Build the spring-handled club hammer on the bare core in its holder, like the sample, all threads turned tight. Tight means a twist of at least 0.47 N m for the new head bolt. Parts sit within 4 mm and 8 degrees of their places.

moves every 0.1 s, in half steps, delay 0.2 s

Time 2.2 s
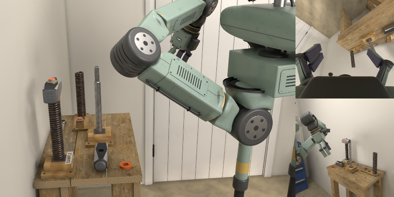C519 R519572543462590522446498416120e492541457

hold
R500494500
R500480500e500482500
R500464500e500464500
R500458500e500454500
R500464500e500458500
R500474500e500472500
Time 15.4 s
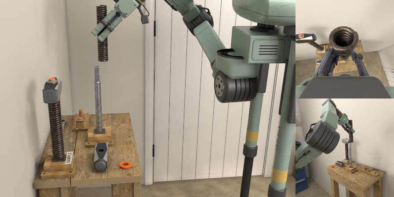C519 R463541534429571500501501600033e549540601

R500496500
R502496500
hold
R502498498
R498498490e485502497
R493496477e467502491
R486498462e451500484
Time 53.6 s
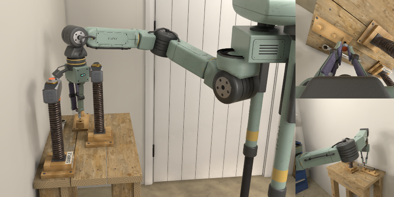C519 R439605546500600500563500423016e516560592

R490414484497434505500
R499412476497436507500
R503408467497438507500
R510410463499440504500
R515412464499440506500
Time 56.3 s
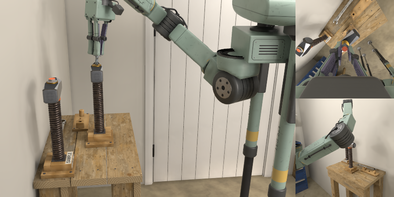C519 R461553525490599488561516578016e520542587

R500506498
R500506498
hold
R500502502
hold
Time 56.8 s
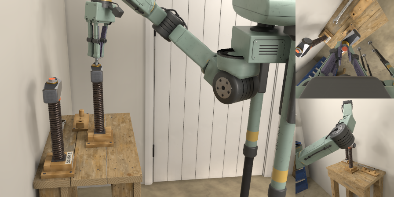C519 R461555525489599488561516578016e519543587

R503502503
R503502503
R500502502502500498500
R498502498505500495500
R497504495509500494500
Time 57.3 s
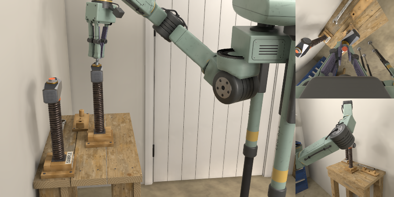C519 R461555525489599488561516578016e520543588

R497504495511500494500
hold
hold
hold
R498502498505500497500
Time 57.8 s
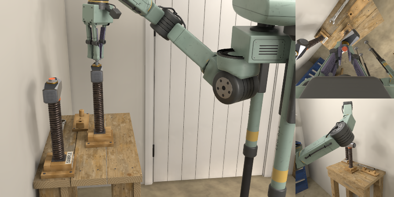C519 R460556524494600494561508579016e517541584

R497506497508500492500
R495510495510500492500
R497510497507500496500e497488488
R500508498504500499500
R500508500
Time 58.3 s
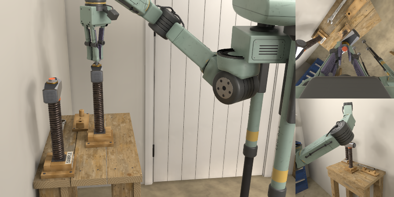C519 R460557524498600499561502579016e515540582

hold
hold
hold
R500502500498546498500
R500502500498592498500
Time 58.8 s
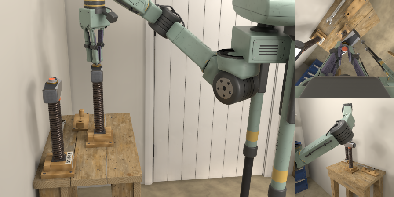C519 R460558524499600501561500579016e516539581

R500502500498612498500
R500502500500612500500
R500502500500612500500e516478497
R500502500500610500500e498502500
R500502500500610500500e498502500
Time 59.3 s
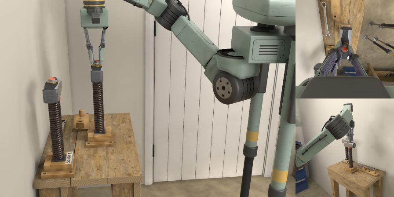C519 R460558524499600500600501508016e521532580

R500502500500612500500e500498500
R500502500500612500500e500500500
R500502500500612500500e498502500
R500502500500612500500e498502500
R500502500500612500500e498502500
